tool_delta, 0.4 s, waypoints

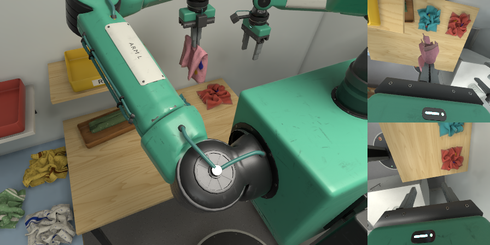R 265 522 849, 0 100 1, -39 -1 92, 68. L 45 452 789, 0 100 -1, 92 1 38, 2. Base. Camera 921, 0 74 67, 100 -1 0

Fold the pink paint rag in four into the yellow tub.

R500500500500500500500 L525492473499500503498 B500500500
